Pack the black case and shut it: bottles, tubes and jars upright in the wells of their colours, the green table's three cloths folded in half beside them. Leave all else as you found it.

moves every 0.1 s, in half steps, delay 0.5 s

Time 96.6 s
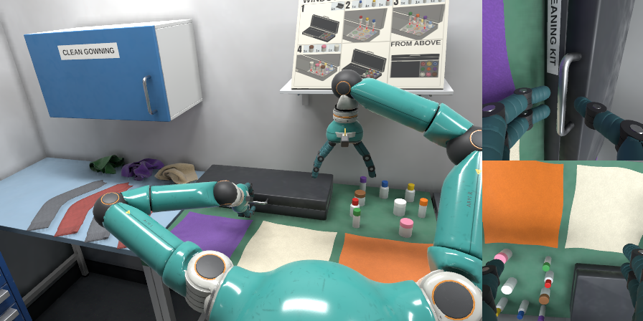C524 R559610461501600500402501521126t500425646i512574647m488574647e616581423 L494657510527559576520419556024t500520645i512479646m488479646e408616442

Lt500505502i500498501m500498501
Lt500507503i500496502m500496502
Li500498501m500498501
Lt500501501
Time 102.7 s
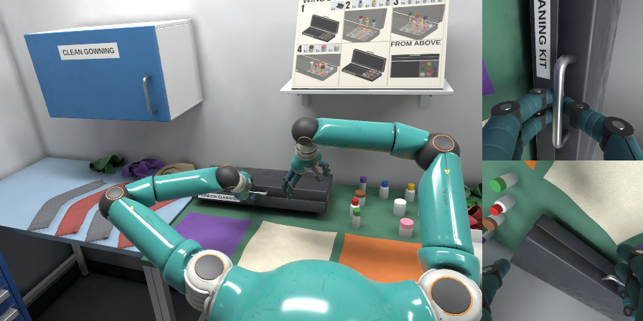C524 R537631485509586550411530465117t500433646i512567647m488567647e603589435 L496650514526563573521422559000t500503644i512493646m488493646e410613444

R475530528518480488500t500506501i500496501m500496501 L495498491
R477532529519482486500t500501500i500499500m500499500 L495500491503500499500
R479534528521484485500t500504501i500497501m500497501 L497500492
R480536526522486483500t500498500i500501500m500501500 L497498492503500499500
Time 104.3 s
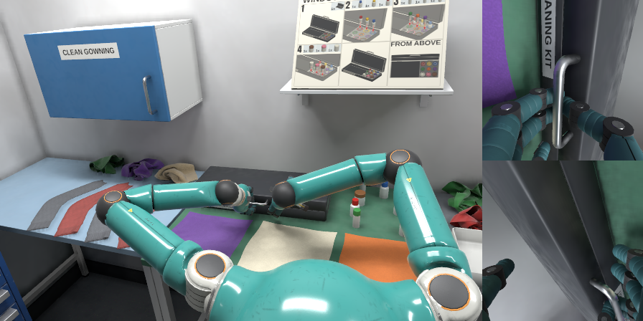C524 R522653507504552585448574457109t500437646i512563647m488563647e591601445 L495658511526561575521421557000t500503644i512494646m488493646e408615443

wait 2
R499498497
hold
Lt500490495m500517491
hold
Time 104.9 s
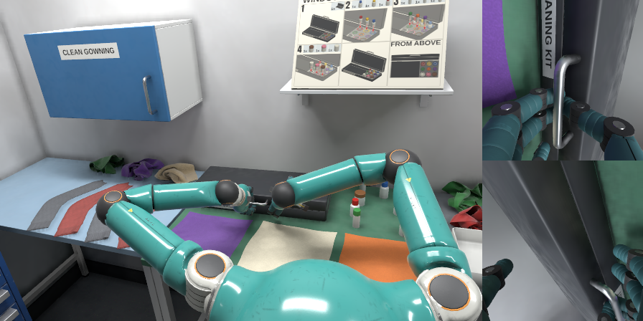C524 R522653506505552585448574458110t500436645i512563647m488563647e590601445 L495658511526561575520421557000t500504643i512494645m488494646e409615443

R499500502
R500502506
R501506509
R500508511
R499506513
R500504515
R503504514
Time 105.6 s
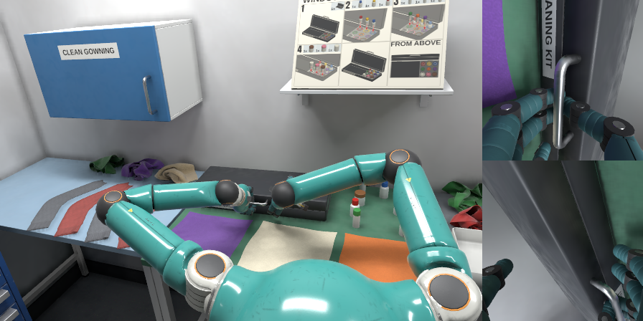C524 R522653507505552585448574458110t500436645i512563647m488563647e590601445 L495658511526561575521421557000t500504644i512494645m488494645e409615443

R505502513
R504500510
R504498506
R504500506
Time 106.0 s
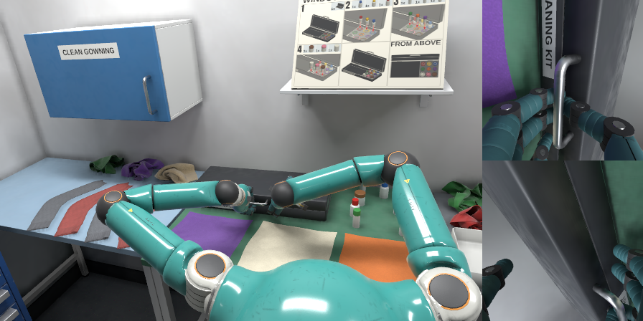C524 R521655510505552585448574458110t500436645i512563647m488563647e590603446 L495658511526561575521421557000t500504644i512495645m488494645e409615443

R504500506i500498501m500498501
Ri500497501m500497501
Rm500496501
Ri500496502m500495502
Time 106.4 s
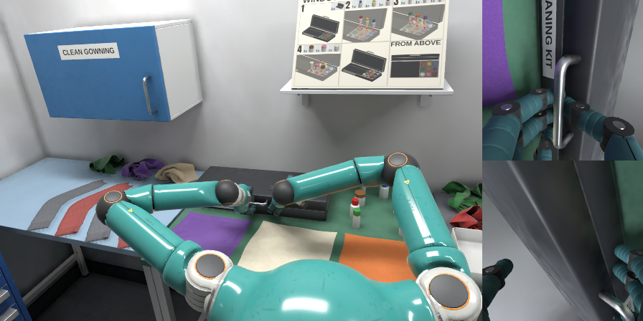C524 R522655512504552585449574457112t500436645i512565646m488565646e590604446 L495658511526561575521421557000t500504644i512494645m488494645e409615443

Ri500495502
Rm500494502
Ri500494501 L498484495
R503500508 L498482495
R505502509i500494501m500494501 L498478495
R506502511m500494501 L498474495
Rm500494502 L498472495t500485491i500513494m500513494
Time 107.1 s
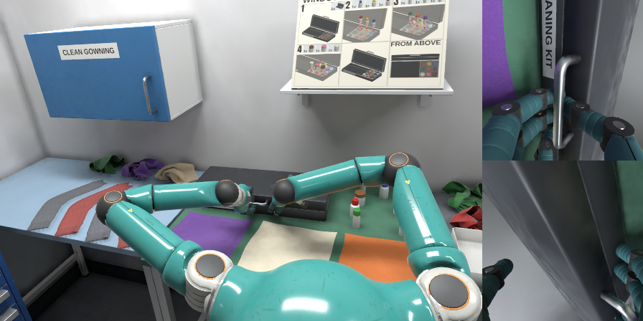C524 R522655513504553585449574456113t500436645i512565646m488566646e591604446 L495658511526561575521421557000t500504644i512494645m488494645e409615443

R508504512i500495502m500494502 L498470495
R507502514i500493502 L496478494t500483490m500512494
R507504514 L496486494
R509504515i500492502m500491502 L497486492
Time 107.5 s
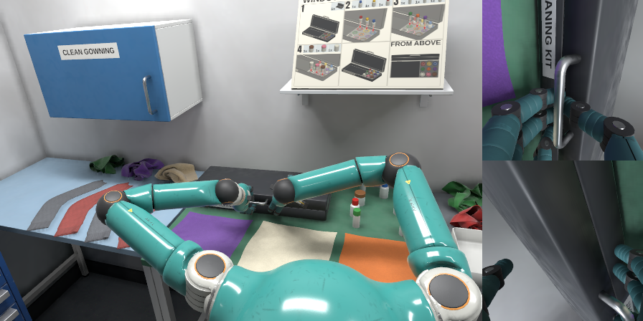C524 R522655513503553584449573455111t500436646i512564646m488564646e591604446 L495657511526561575521421558000t500504644i512494645m488494646e409615443

R508504517i500491502 L497488492
Rm500490502
Ri500491503m500490503 L497492492
Ri500491503m500490503
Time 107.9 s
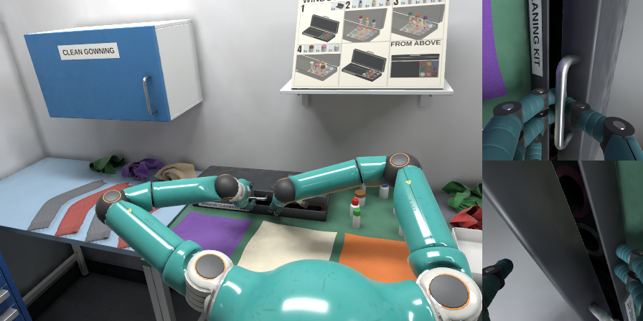C524 R522655513503554584449573455113t500436646i512565646m488566646e591604446 L495653511527560575520420557000t500504644i512496645m488496645e409614443

Ri500490503m500489503
hold
hold
R507502503t500502501i500495502m500494502
R503500488t500506502i500493502m500493502
